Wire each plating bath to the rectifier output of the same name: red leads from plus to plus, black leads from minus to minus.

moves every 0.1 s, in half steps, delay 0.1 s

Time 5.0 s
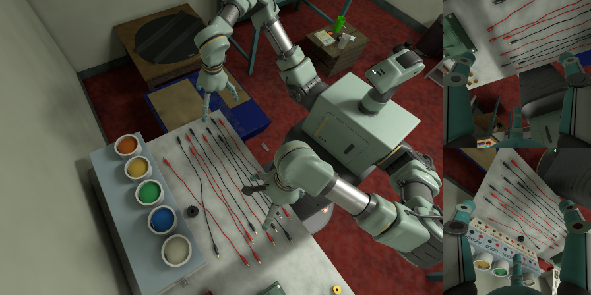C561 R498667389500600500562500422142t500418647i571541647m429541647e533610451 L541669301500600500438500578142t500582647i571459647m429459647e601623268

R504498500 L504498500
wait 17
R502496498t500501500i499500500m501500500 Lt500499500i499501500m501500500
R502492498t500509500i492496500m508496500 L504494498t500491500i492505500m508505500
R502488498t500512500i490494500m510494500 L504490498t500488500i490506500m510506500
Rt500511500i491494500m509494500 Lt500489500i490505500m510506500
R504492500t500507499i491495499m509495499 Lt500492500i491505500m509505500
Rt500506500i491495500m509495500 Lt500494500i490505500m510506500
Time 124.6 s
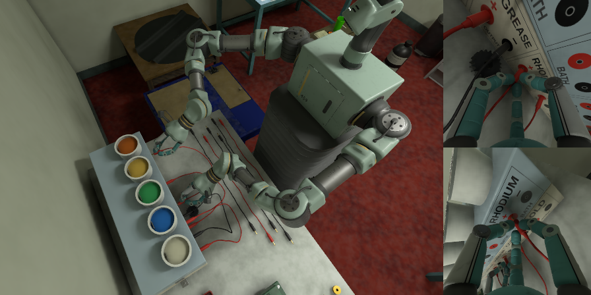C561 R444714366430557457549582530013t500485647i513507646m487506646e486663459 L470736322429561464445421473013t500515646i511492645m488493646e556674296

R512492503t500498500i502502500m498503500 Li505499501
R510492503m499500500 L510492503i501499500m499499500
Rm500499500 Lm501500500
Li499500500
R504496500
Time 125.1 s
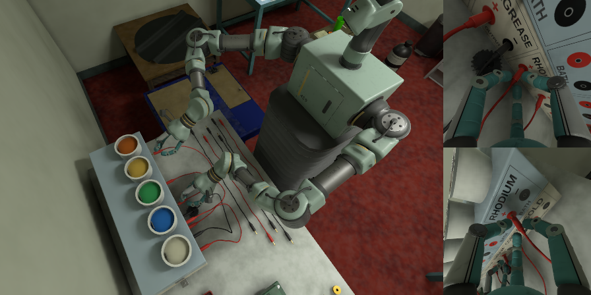C561 R446713367430557457549582530021t500482647i516509646m484509647e486663460 L471736323429560464446420473021t500518646i516491646m484491646e556674296

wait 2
R508502503495502508500 L506502503495498510500e499512508
R512508505490504517500 L510508503490496521500
R517516506485504525500 L514512505485494531500
R517516508483506526500 L512512505484492535500
R514512503486504521500t500504498i496497498m505497498 L508508505487494527500t500497499i495503498m505503498
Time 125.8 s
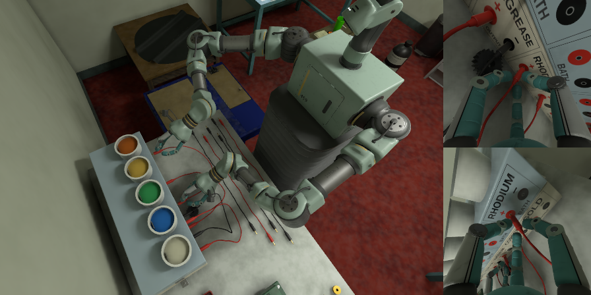C561 R447714367426552456544586527021t500482647i516509646m484509647e487667461 L471737323426554460452416476020t500518646i516491646m484491646e557677297

Rt500501500i499499500m501499500 Lt500501500i499500500m500501500
Rt500503499i497498499m503498499 Lt500497499i496502498m504502498
Rt500505498i494497497m506497497 Lt500501501i501499501m499499501
Rt500499501i501500501m499501501 L502496498500500502500t500500501
Rt500501502i500500502m501500502 Lt500498501i499501501m501501501
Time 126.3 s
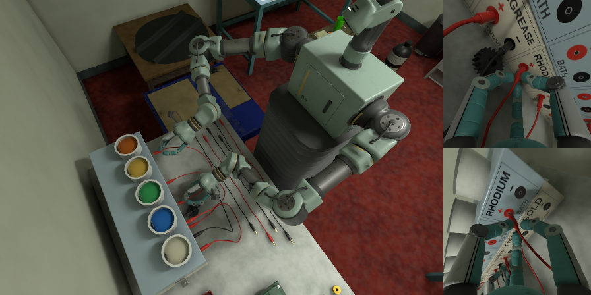C561 R448716368422542455537591521012t500486645i512507645m488507645e489673462 L472738323421543456463410480014t500516646i513493645m487492645e558684299

Rt500502501i500500502m501500502 Lt500495500i497502500m503502500
Rt500505500i497498500m504498500 Lt500495500i496502500m504502500
Rt500501500i496498500m505497500 Lt500495500i496502500m504502500
Ri496498500m504497500 Lt500495500i496502500m504502500
Ri496498501m500499500 Lt500500499i496502500m504503500
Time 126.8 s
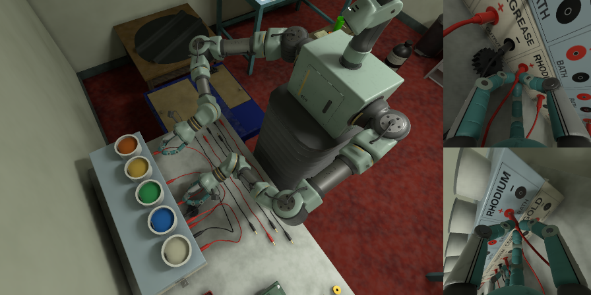C561 R448716368421542455537591520008t500488647i511506646m490506647e489673462 L472738323421542456463409480008t500512647i510494647m489494647e558684299

Rt500504499i497499499m503498498 Lt500497498i497502498m503502498
Rt500508497i493496495m509496495 Lt500493497i493505496m507505496
Rt500509497i492496495m510495495 L502498498t500489496i489506493m511506493
Li488506493m512507493
Rt500507497
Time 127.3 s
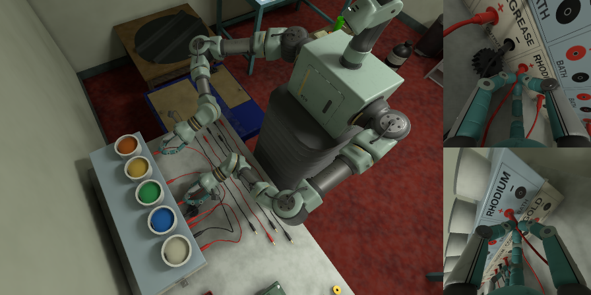C561 R448716368421542455537591520005t500489647i509505647m491505647e489673462 L472738323421542456463409480003t500508646i509495646m491495647e558684299

R500494498 L500498498
R496492496i492495495 L496498496
R491492493 L494498495
R483492490 L493498493
R477496486t500507496i491495495m510494494 L487500489
R474498483t500508496i490494494m512493493 L480500484
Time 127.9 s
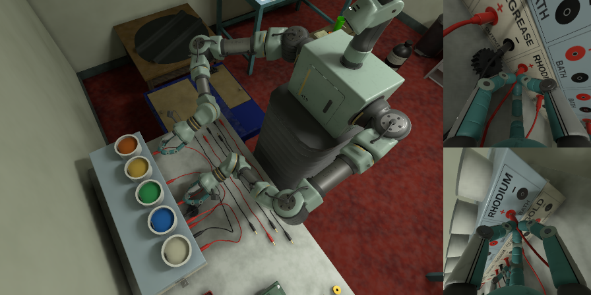C561 R447715367421542455537591521004t500490646i509505646m492505647e488672462 L471738323421542456463409480003t500508646i509495646m491495647e558683299

R472500483t500508496i488493494 L474502479
R466502480m512492493 L470504477
R464504480 L467506472
R460504480 L465506472
R460504480 L465506470
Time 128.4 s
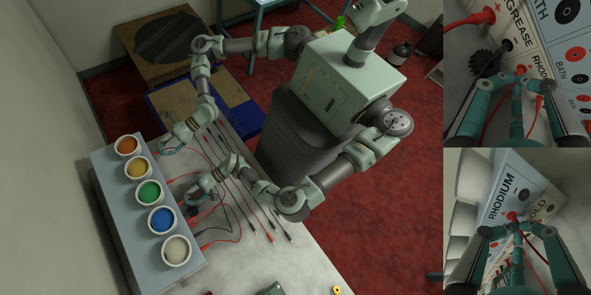C561 R446715367422543455537590521003t500493645i509508647m492507647e488672460 L470737323421542456463409480002t500505645i509493646m491494646e557683300

R460506480 L467508470t500497499i491507496m508507496
R460506480t500503499i491492495m510491495 L467508470t500498500i492507497m507506497
R464506480t500501500i493493496m508492496 L469508475
R475504487 L480506482
R488500495 L491502489t500499499e500496498
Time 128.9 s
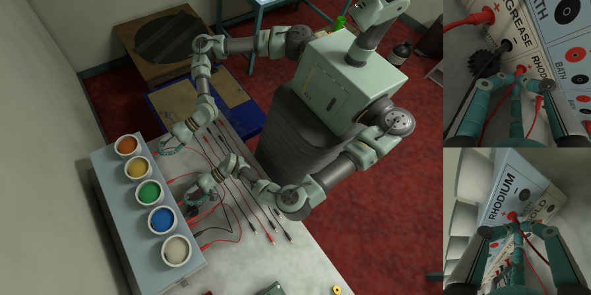C561 R446715366422543454538590521004t500494644i510509646m492508646e488672459 L470737323421543457462410479003t500505645i509492646m491493646e557682300

R496498500t500498501i495494498m504494498 L499500494t500502500i496505498m504505498
R502494502t500493502i501498500m497498500 L504496496t500508501i502502499m498501499
R502492502t500489502i505501500m493501500 L504492498t500511502i506498500m494498500
R504488500t500490502i506501501m492502501 L506490499t500511502i506498501m493497501
R506488501i506501501m493502501 Li506497501m494497501
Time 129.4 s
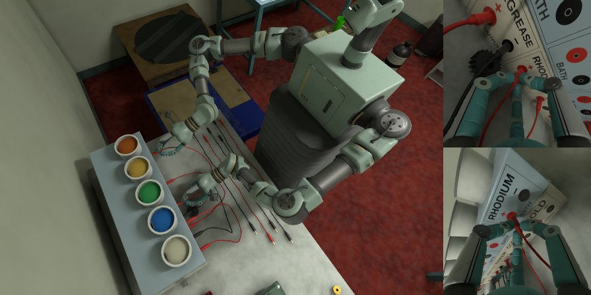C561 R445715366422543455537590521013t500485646i512508646m488507646e488672461 L470738322421543456462410479013t500514646i512492646m488493646e557682299

Rt500498500 Lt500502500
Ri501501500m499501500 Li501500500m499500500
Rm501500500 Lm501500500
Ri499500500
hold
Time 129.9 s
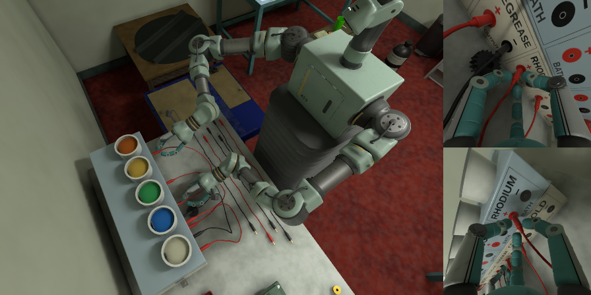C561 R446714367421542455537591520021t500482647i516509647m484509647e488672462 L471736323421542456463409480021t500518646i516491646m484491647e558682299

hold
L502496500
hold
R506498501 L506498501
R508504503 L508504503
R508506503t500501500i499500500m501500500 L510508503t500498499i497501499m503502499
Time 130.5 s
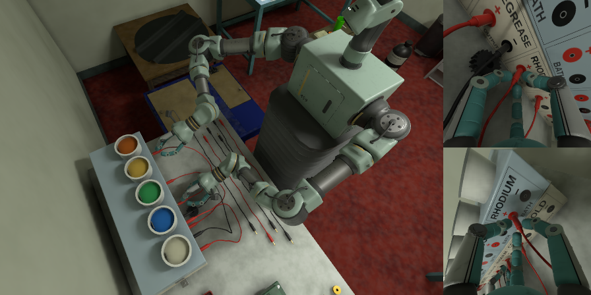C561 R446714367421542455537591521020t500482647i516509647m484509647e488672462 L471737323421542456463409480020t500518646i516491646m485491647e558682299

Lt500495498i493504497m507504497
Rt500501500 Lt500499499i498501499m502501499
Lt500497499i496502498m504503498
R502498498t500504500i497498500m504497500 Lt500499502i500500502m500500502
Rt500505500i496497500m505497500 Lm501501502
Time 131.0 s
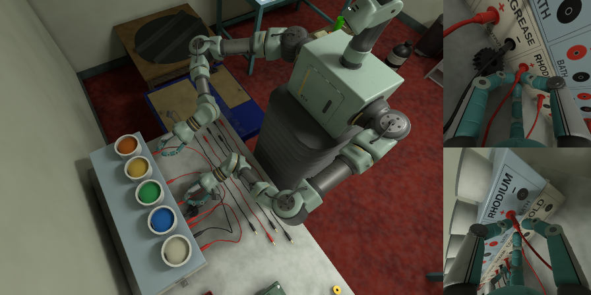C561 R447715367421542455537591521018t500483647i515509647m485509647e489672462 L472738323421542456463409480010t500515645i511494644m489494645e558684299

Rt500505500i496497500m505497500 Lt500498501i499500502m501501502
Rt500505500i495497500m505497499 Lt500495500i497502500m504502500
Rt500501500i495497500m505497500 Lt500495500i496502500m505503500
Rt500499500i497499500m503498500 Lt500499500i496502500m503502500
Rt500504498i496498497m505497497 Lt500497499i497502499m504502498
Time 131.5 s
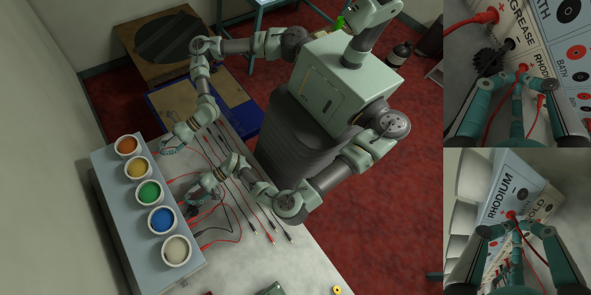C561 R447715367421542455537591520007t500488647i510506648m491505648e489673462 L472738323421542456463409480006t500511647i510494647m491495648e558684299

Rt500508496i492496494m509495494 L500498498t500492497i492505496m509505495
Rt500511495i489494493m511494492 Lt500489495i488507493m513507492
Ri488494493m512494492 Li488507493m513508492
Rm512494493 Lt500491495
R500496498 L498496496
R498496498e495490489 L495496493
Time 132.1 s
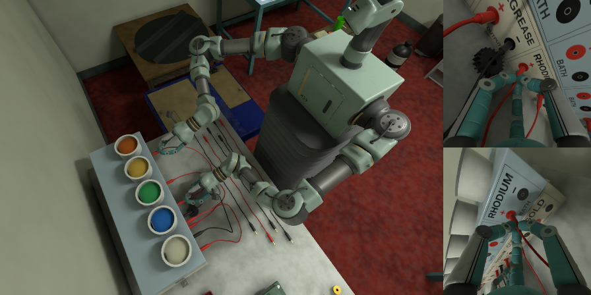C561 R447715367421542455537591520004t500490646i509505646m492504646e489673462 L472738323421542456463409480001t500507645i509495647m492495647e558684299

R494496495e495490491 L493496493
R493496493 L489496491
R485498490 L483498486
R477500486 L476500479
R472502483 L470502475
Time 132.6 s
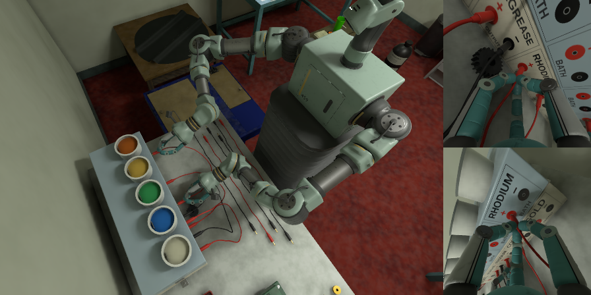C561 R446715367422542455537591520004t500491646i509506646m492505647e488671461 L471738324421542456463409479001t500506644i509495647m492495647e558683299

R466502480 L465504470
R462504482 L463506468
R458504481 L465508468
R458506481 L465512470
R456508479
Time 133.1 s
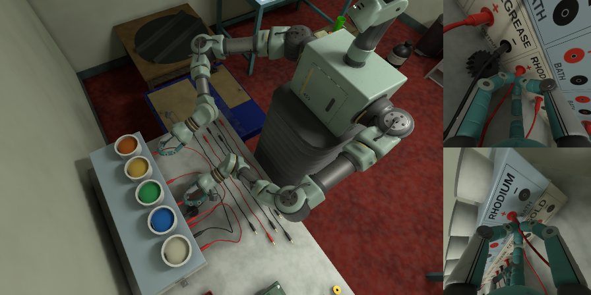C561 R445715366422543454537590521004t500493644i509508646m492508646e488671459 L470737322421542456463409480000t500503642i510493647m492494647e557682300

R458506477t500502500i493492497m507493497 L465512472
L465512474t500501502i491506495m509507495
L467510472
R458504479
hold
hold
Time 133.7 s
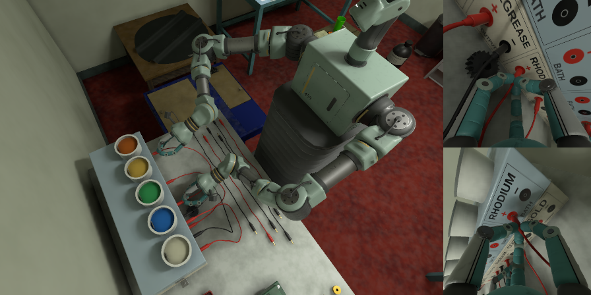C561 R445715366422543455538590521005t500494644i510510646m493509646e488671458 L469737322421542456463409480001t500502642i510492647m492493647e556682300

R471500489 L482508482
R484498496 L495506489i491507496
R490494499 L504504496t500506503i495505497m505505497
R492492501 L510500501t500511504i501501499m498501499e505500494
R486492499 L510496501t500515504i505498499m494498499
R479492494 L510492501t500515504i505497500m493496499
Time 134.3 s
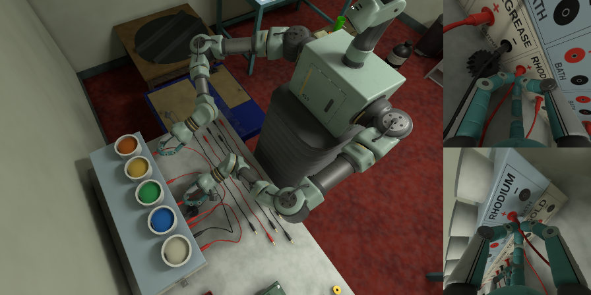C561 R446715366422544455538590521005t500493645i510509646m492508646e488671460 L470737323421543456463409479002t500504643i511494646m491494647e557683299

R473494489 Li505497501m494496500
R469494487 Lt500502501i502499501m497498501
R467494486
R467496486 Lt500499500
hold
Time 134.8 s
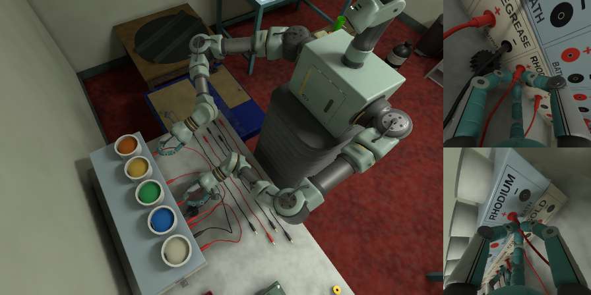C561 R445715366423544454538590521005t500494645i510509646m492509647e488671460 L472736323421542456463409480021t500518647i515491647m484490647e557682299

R471496487
hold
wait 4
L494502495
L494504495
hold
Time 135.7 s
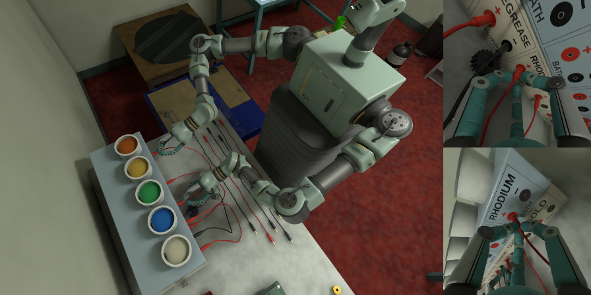C561 R445715366423544454538590521005t500494644i510510646m492509646e488671460 L472736323421542456463409480020t500518647i515491647m484490647e557682299

L496504496
hold
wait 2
R485494494
R496494502
R503494506
